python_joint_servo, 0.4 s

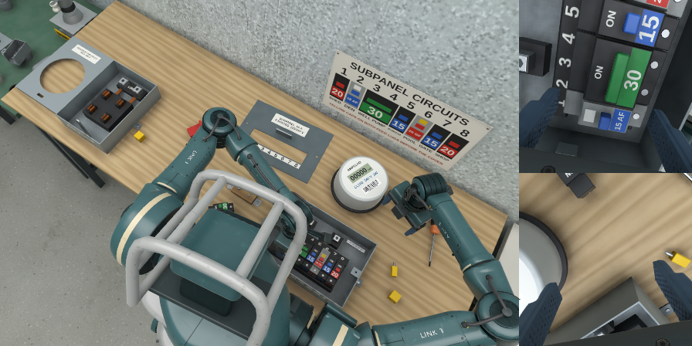R joints 111 47 -119 99 -77 75 73, 477 -245 956, 0 1 -100, -45 -89 0, 91. L joints 83 10 -96 120 81 -87 20, 269 -27 900, 0 0 -100, -100 1 0, 87. Torso joints 390. Base. Camera -25 -105 1977, 36 22 -91, 55 -83 1
right.servo_j([1.934, 0.823, -2.069, 1.724, -1.352, 1.313, 1.279])
right.gripper.move(0.091)
left.servo_j([1.448, 0.166, -1.676, 2.087, 1.405, -1.518, 0.353])
left.gripper.move(0.087)
torso.move(0.390)
base.move(0.000, 0.000, 0.000)

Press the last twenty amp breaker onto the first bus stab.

right.servo_j([1.858, 0.674, -2.076, 1.339, -1.264, 1.313, 1.768])
left.servo_j([1.533, 0.342, -1.566, 2.207, 1.539, -1.583, 0.609])
left.gripper.move(0.088)
torso.move(0.393)
